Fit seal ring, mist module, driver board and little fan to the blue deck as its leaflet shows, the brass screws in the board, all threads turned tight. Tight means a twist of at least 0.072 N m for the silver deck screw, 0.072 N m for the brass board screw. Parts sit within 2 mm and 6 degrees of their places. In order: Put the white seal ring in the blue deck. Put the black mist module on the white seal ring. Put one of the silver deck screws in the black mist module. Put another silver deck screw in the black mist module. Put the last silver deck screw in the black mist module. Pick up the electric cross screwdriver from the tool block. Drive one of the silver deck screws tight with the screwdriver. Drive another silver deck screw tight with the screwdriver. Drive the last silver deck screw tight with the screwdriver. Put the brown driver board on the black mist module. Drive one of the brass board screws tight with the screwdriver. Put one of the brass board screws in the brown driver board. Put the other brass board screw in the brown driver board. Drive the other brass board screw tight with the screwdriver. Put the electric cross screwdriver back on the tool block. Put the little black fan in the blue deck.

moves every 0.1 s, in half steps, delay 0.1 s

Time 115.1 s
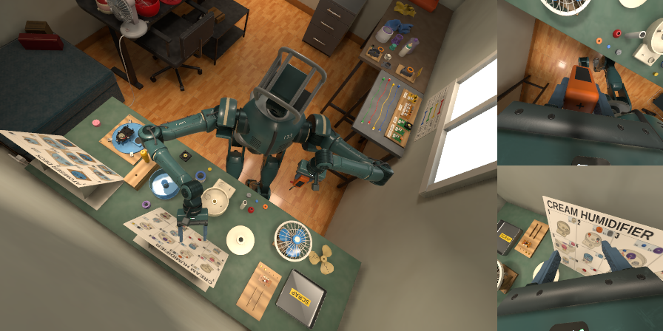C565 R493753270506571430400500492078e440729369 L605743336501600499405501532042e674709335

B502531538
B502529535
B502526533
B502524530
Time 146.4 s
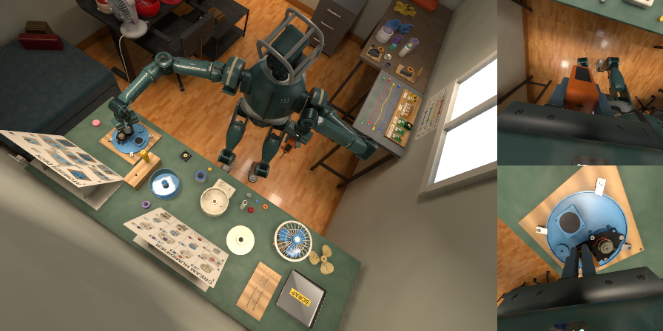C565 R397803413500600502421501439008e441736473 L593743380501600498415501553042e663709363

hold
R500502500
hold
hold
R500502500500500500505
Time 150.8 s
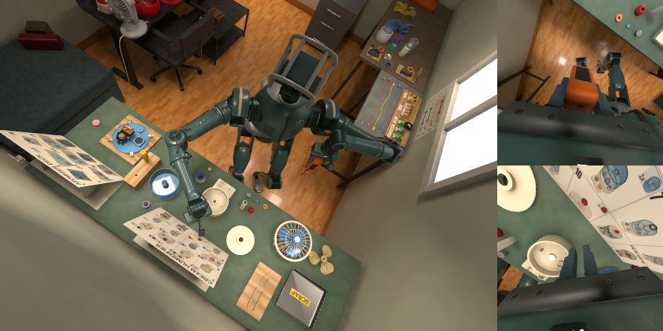C565 R497786293500600500413501451013e464735369 L623743356501600499403501525042e693709362

B538519558
B530514546
B521510532
B511505516
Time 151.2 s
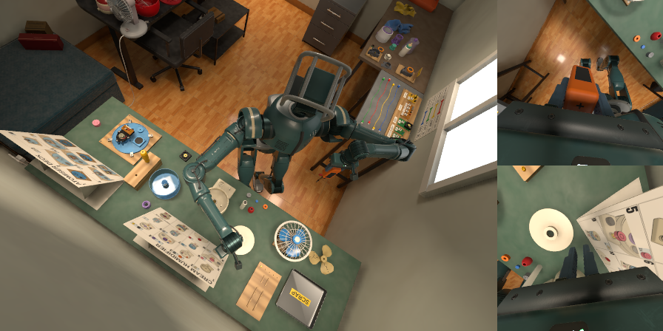C565 R527786266500600501422500437013e485735332 L642743348501600499400501509042e711709365

hold
hold
hold
hold
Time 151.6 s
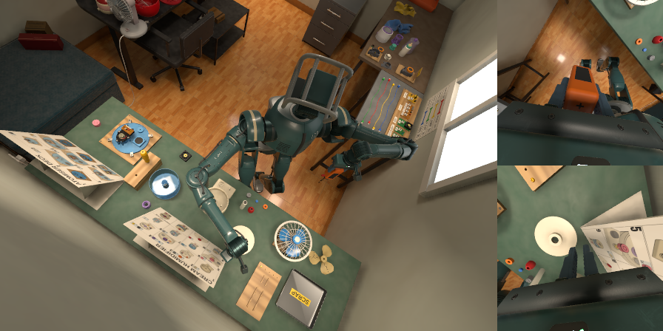C565 R530785264500600500423500436013e489735327 L644743348501600499400501507042e714709366

hold
hold
R503500500
R523506490500496500500
R545514480500490500500
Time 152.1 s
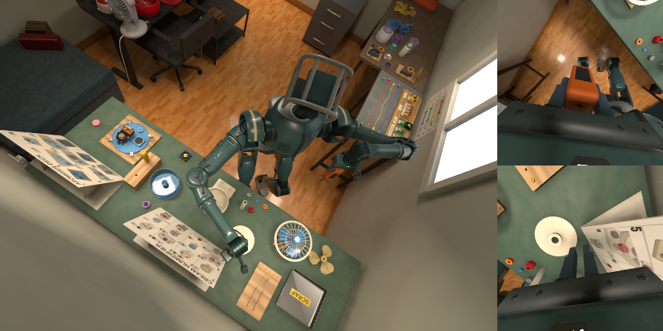C565 R530785263500600500423500436013e489735327 L644743348501600499400501507042e714709366

R567526471500482500500
R578534467500474500500
R586540467500468500500
R586540467499466502500
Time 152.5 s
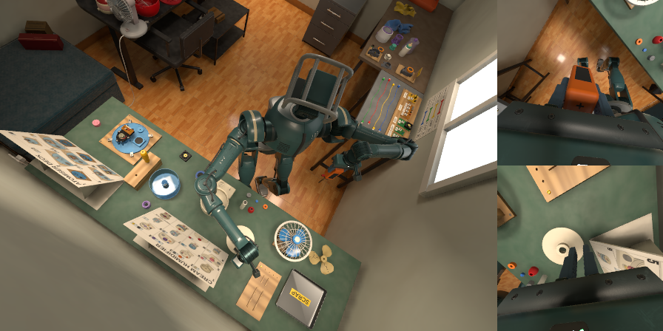C565 R543790258500600501432501427013e499737320 L644743348501600499400501507042e714709366

R585540468499466502500
R583540470500468500500
R581542470500472500500
R571544472499478502500
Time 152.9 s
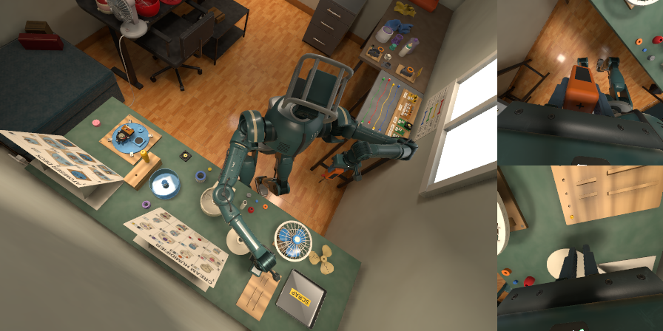C565 R562799251500600502452501412013e517741312 L644743348501600499400501507042e714709366

R548544482497486500500
R522540492
R504524498
R500506500500500500500
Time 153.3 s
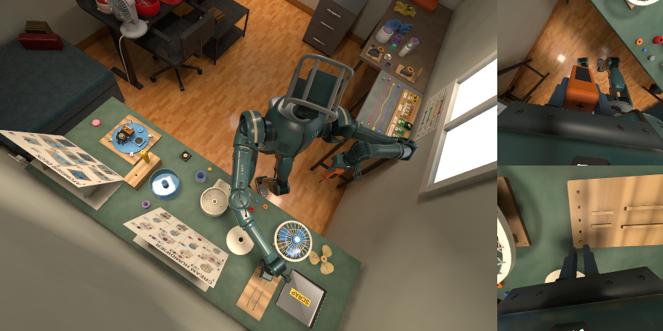C565 R572808248499600501462501408013e531744310 L644743348501600499400501507042e714709366

hold
hold
hold
R498500499
R496510499
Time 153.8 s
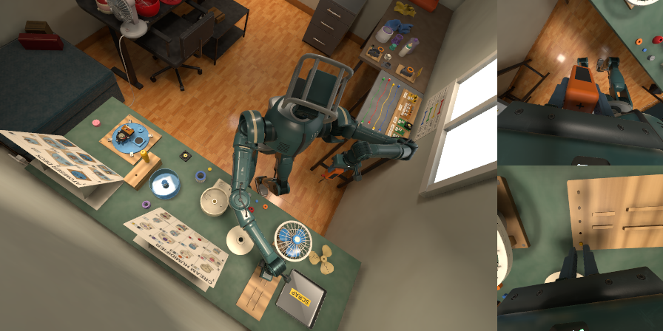C565 R572809248499600501462501408013e532745310 L644743348501600499400501507042e714709366

R490526502
R489534504
R493530502
R497520500
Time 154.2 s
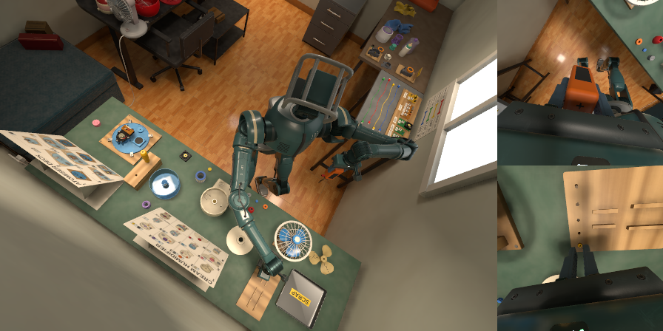C565 R571814248500600501462501408013e531747311 L644743348501600499400501507042e714709366

hold
hold
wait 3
R499500502
R497500503
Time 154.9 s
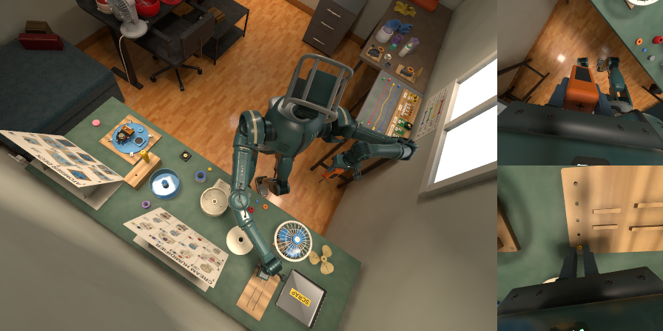C565 R571816248499600501462501408013e532748311 L644743348501600499400501507042e714709366

hold
hold
R500500500
hold
R503508497498502499500
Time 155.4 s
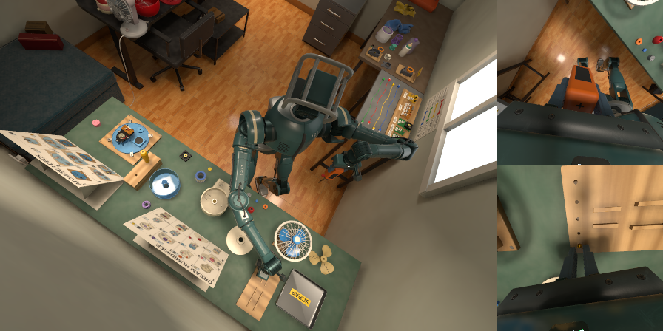C565 R570816248499600501462501408013e531748311 L644743348501600499400501507042e714709366

R504516498498502499497
R503512500
R501504498500500500497
hold
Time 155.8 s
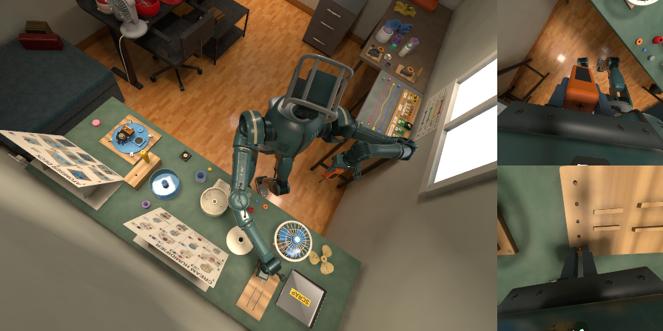C565 R571818248500600501461500408009e532749311 L644743348501600499400501507042e714709366

R500500500500500500497
hold
hold
hold
R500482500
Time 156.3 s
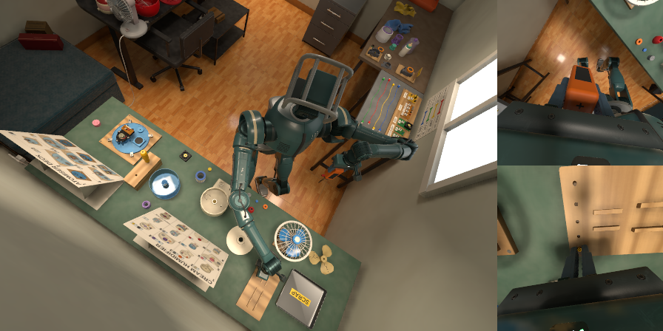C565 R571818248500600501461500408008e532749311 L644743348501600499400501507042e714709366

R500462503500498500500
R503440513500490500500
R503430525500482500500
R506424538500472500500
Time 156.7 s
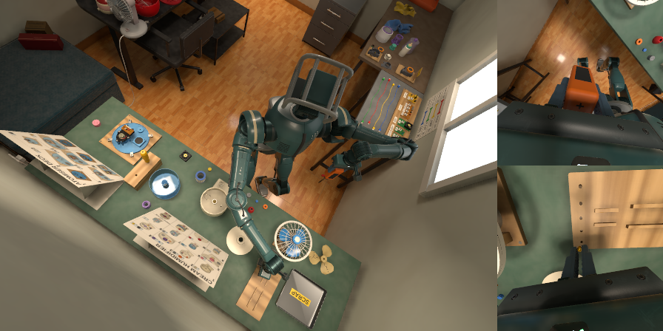C565 R571809250500600500466500406008e529746311 L644743348501600499400501507042e714709366

R505426548500466500500
R507430552501462498500
R506434553503462500500
R507432555502462501500
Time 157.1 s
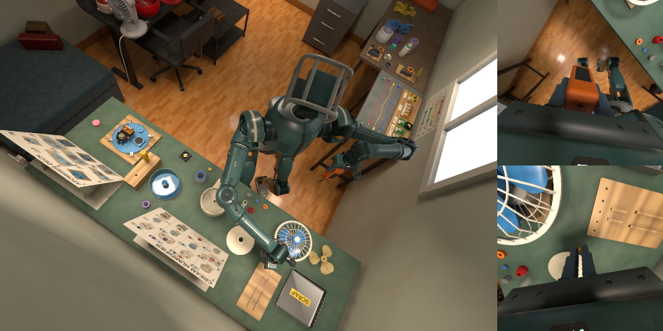C565 R572794260500600500490500401008e518739312 L644743348501600499400501507042e714709366

R509432556500466500500
R507444549501474498500
R504458537503484500500
R502476520
